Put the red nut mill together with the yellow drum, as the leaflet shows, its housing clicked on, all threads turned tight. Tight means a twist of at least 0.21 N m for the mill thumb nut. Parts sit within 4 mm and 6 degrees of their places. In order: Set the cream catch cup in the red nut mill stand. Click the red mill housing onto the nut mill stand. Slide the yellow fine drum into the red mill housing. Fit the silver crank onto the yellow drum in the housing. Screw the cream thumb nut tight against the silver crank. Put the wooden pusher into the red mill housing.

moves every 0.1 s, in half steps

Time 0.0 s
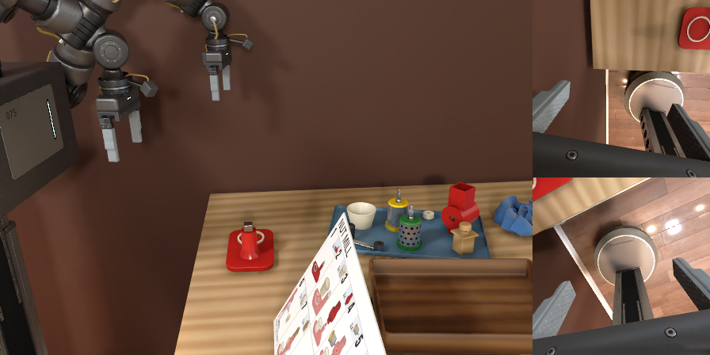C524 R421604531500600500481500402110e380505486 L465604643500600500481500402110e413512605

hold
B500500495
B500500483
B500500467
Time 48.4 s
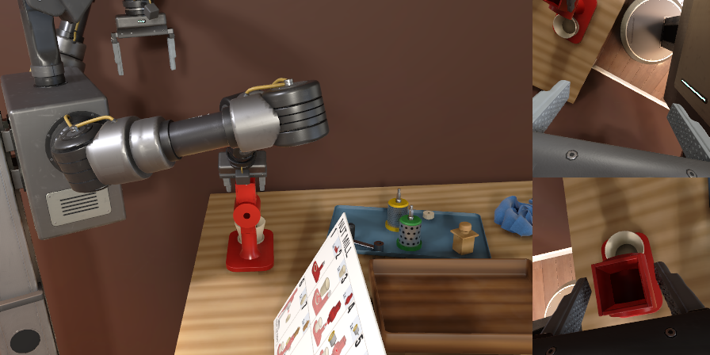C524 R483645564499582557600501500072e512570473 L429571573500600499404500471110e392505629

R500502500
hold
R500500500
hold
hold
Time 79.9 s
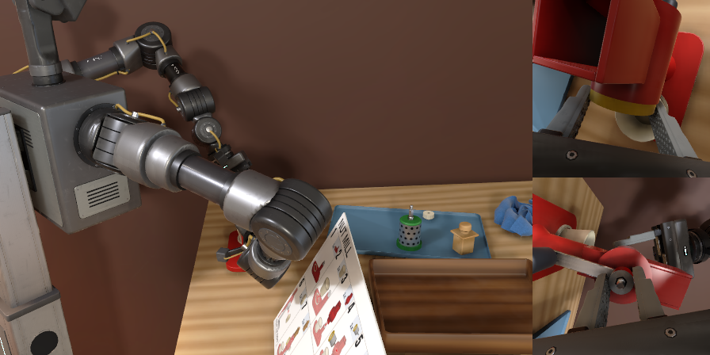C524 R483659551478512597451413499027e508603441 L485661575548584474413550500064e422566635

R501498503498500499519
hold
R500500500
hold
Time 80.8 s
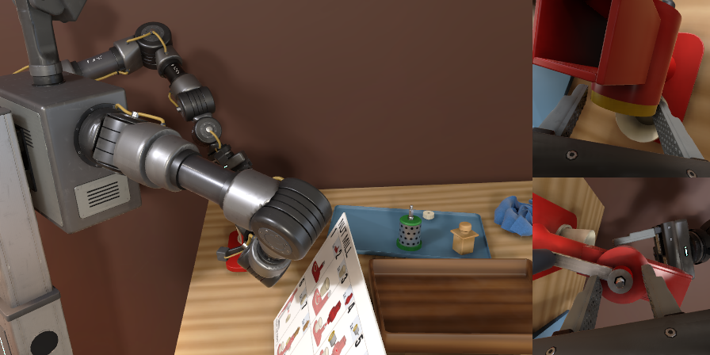C524 R483659551478513597450413500046e508603441 L485661575548584473413550500072e422566635

hold
hold
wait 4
L499500502
hold
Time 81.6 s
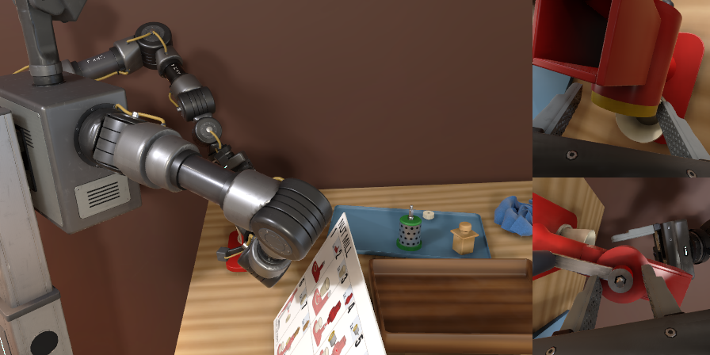C524 R483659551478513597450413500046e508603441 L485661575548584474413550500084e422566635

hold
hold
R502498482 L493488503
R509492462 L484474509
R519470455 L472454512
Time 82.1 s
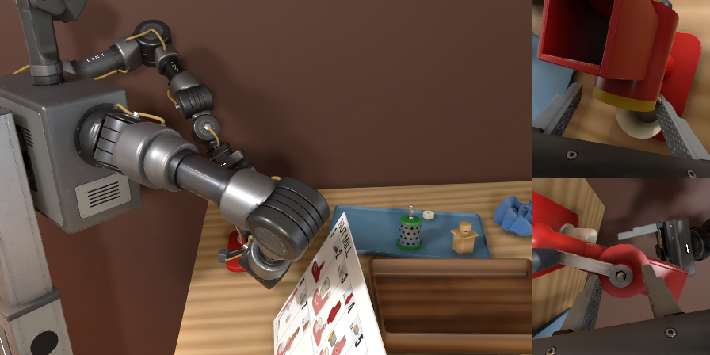C524 R484658547478513597450413500046e506601438 L484659576548584473413550500084e421564636

R529446457500502500500 L467436516
R544436472492506497500 L474414513e463426511
R558438489480508494500 L485402507e462418498
R578464493465514488500 L496392502e460418492
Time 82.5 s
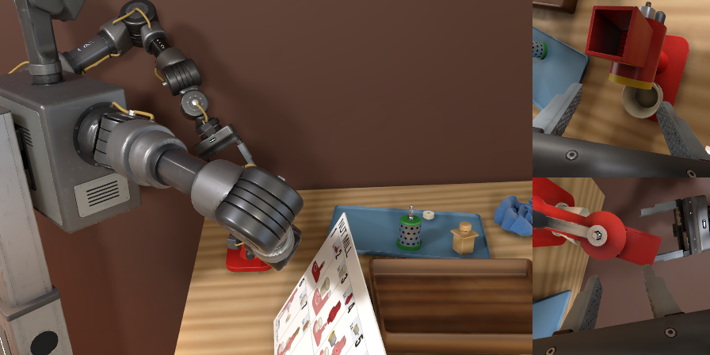C524 R493646541482520596449415508046e495590425 L478641578548583474413550500084e413549639

R592490490451522483500 L500386500e455422491
R597500486445526481500 L502386501e455428488
R598502485443526480500 L502388501e455434488
R598502485443524480500 L500394500500500500500e457442488
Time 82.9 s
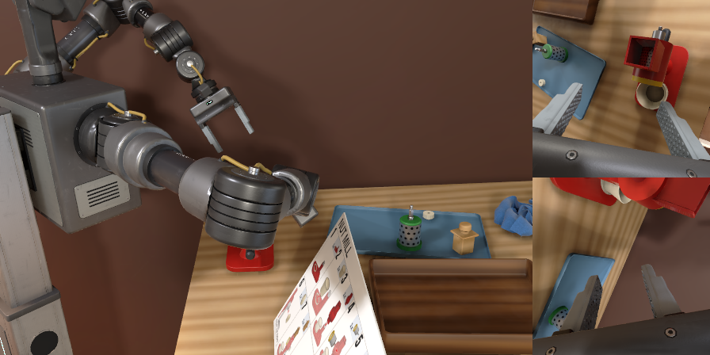C524 R511644538500552585444429543046e492587423 L478619578548584474413550500084e403533637

R593500484446524483500 L500406500e461450486
R574498488457520485500 L502432501
R552498492471514490500 L500458500
R525502495483508496500 L500480500
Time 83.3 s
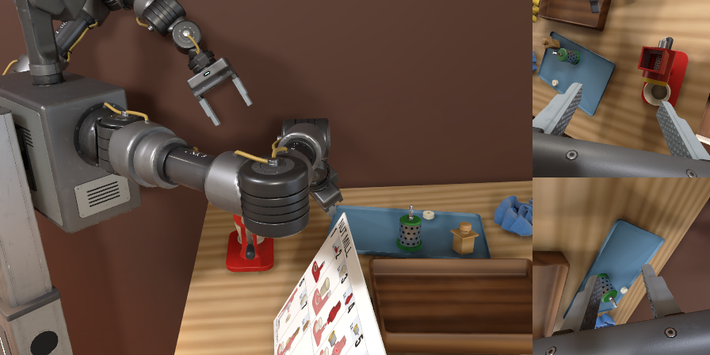C524 R530644535520576561446456572046e503588433 L478601578548584474413550500084e397525634

R504502501
hold
hold
hold
hold
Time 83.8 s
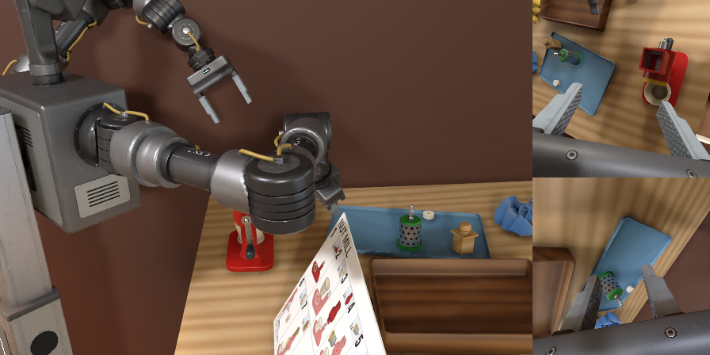C524 R531644534522579557448460575046e504588435 L478600578548584474413550500084e396525634

R497502501
hold
hold
hold
B500500504
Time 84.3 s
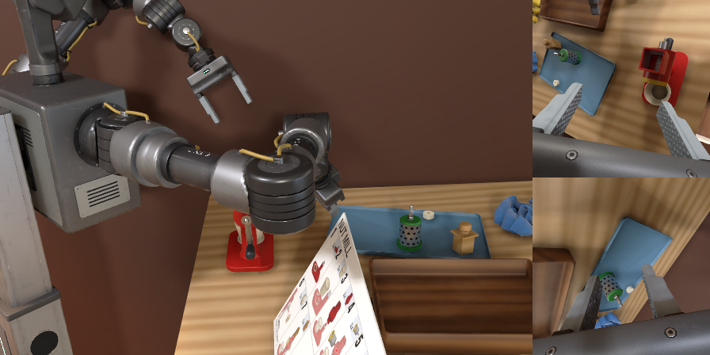C524 R531644534522579557447460575046e504588435 L478600578548584474413550500084e396525634

B500500516
B500500534
R498500506 L498500506 B500500549
R497498508498498499500 B500500559
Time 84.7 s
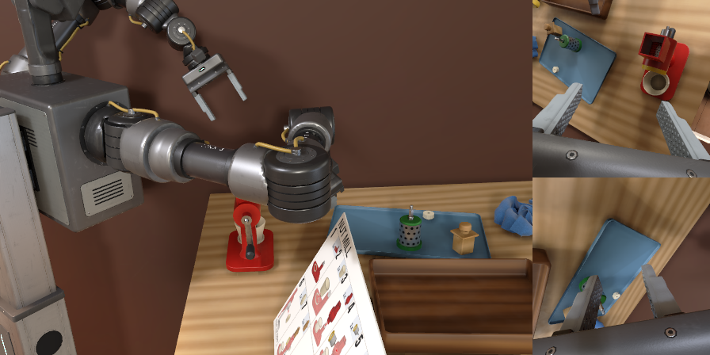C524 R530644548516579559441460570046e513588447 L474600587550584478414550492084e387525636

R498498506 L497500505 B500500564
B500500565
B500500559
B500500547
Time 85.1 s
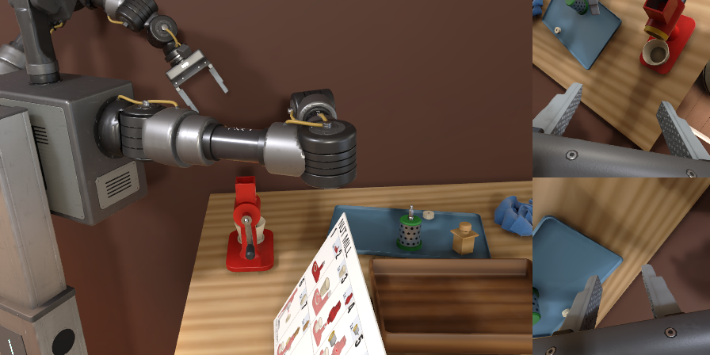C524 R524644579505579561428461557046e526588475 L461600606554584488417550475084e367525637

B500500534
B500500517
R501500496
R502500494 L503500495
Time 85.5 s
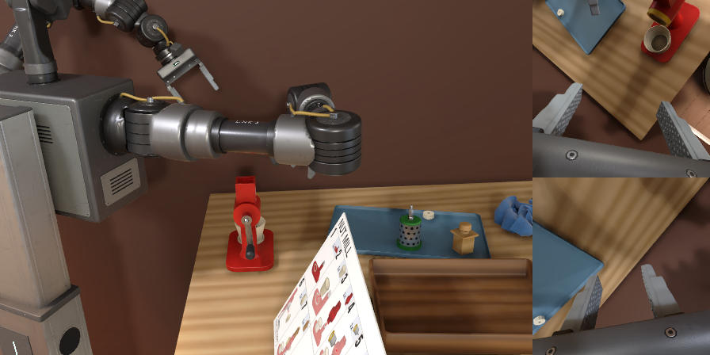C524 R520644588501579561424461552046e530588485 L456600611554584492419550470084e360525636

L502500497
hold
R499500502500502500500
hold
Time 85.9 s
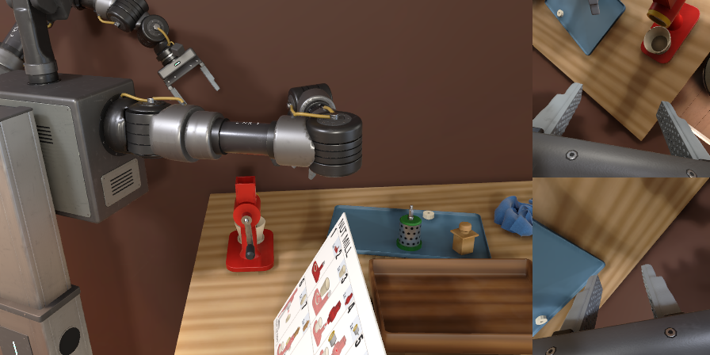C524 R521644588501579561425461553046e529588485 L456600611554584492419550470084e360525636

hold
hold
R514512505498506503503
R531526512497514508500
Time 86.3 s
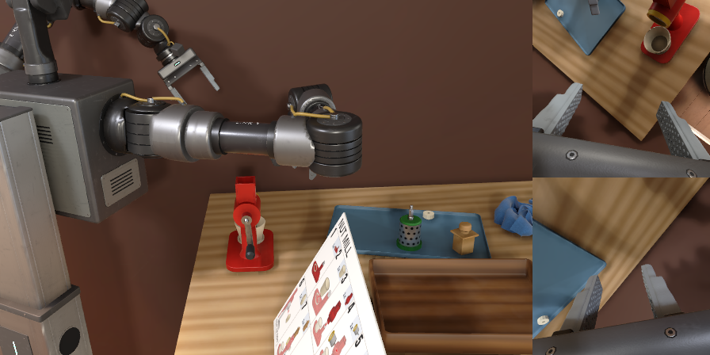C524 R522645588501580560426460554046e530588485 L456600611554584492419550470084e360525636

R556548521495526514500
R579568530492536519500
R593576535488542521500
R600576538486548520500
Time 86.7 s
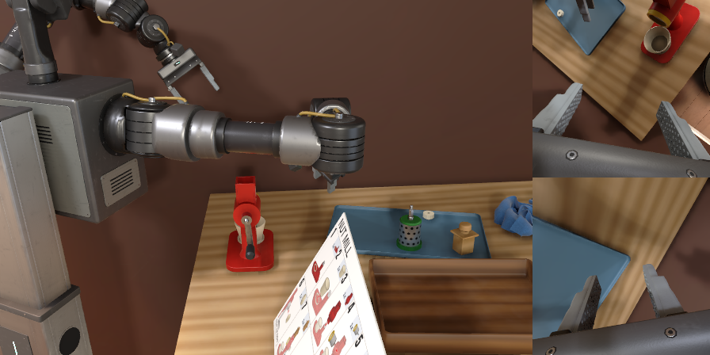C524 R538658594505584555447455572049e532592495 L456600611554584492419550470084e360525636

R606568544479554512500
R609558546472556502500
R613544544471548490500
R620536534473532476500e495508628
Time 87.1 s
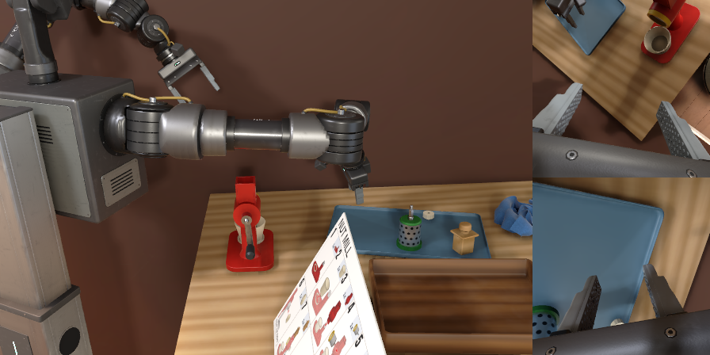C524 R562672603519592535481469593049e535597520 L456600611554584492419550470084e360525636

R628530518480506462500e492504582
R635524501486484449500
R632520491490470444500
R623516490492466448500
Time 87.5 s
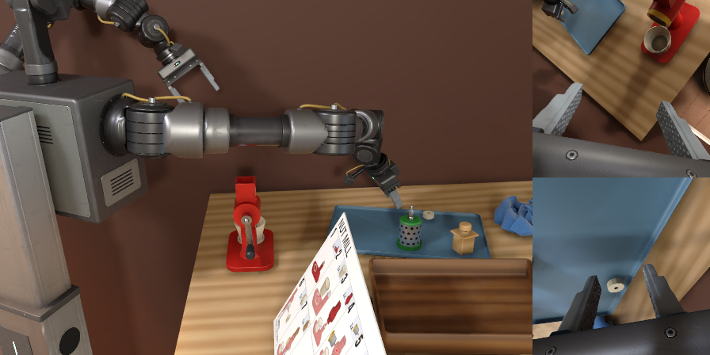C524 R590678604546585527467488594049e534599532 L456600611554584492419550470084e360525636

R594512494494474459500
R557506498498484472500
R527500499499490484500
R508496498
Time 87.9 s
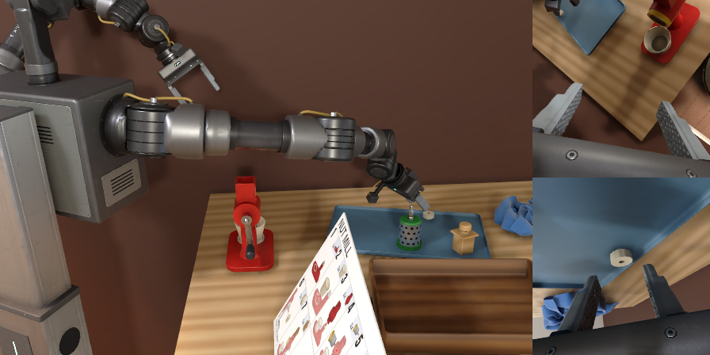C524 R604680603558575531453500588049e533603532 L456600611554584492419550470084e360525636

hold
hold
R511512505501484498500
R520526509501468498500
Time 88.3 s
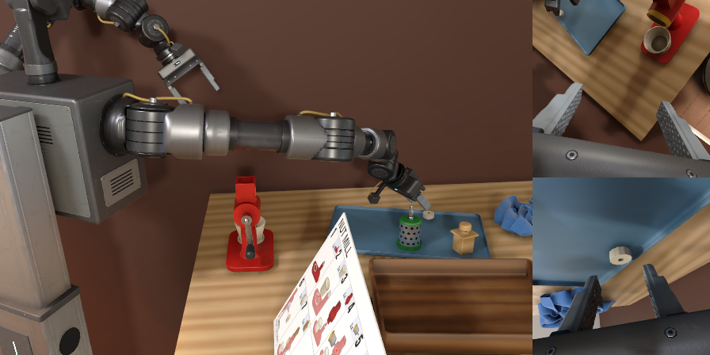C524 R604680603558574533451500587049e533604532 L456600611554584492419550470084e360525636

R528538512500466500500
R532542517500470500500
R527536521500482500500
R518528517
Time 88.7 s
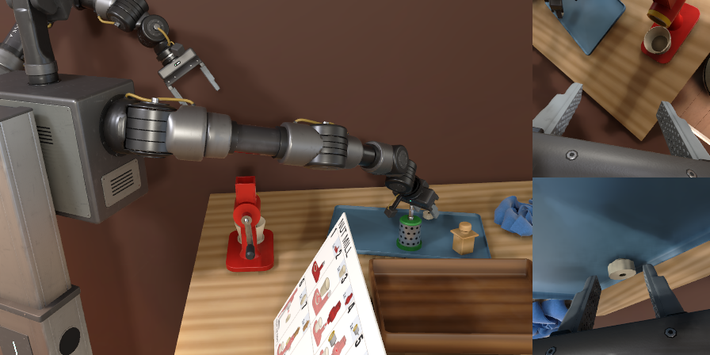C524 R612689606549575545432500573049e529612543 L456600611554584492419550470084e360525636

R506514512
R502504504501500498500
R501498498
R501498498500500500460
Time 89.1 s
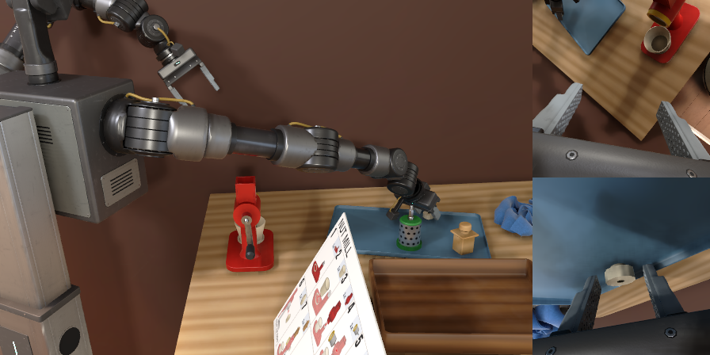C524 R612691608549574546432500573049e526615548 L456600611554584492419550470084e360525636

R500500500500500500460
R499500502500500500460
R500500500500500500460
R500498500500500500467
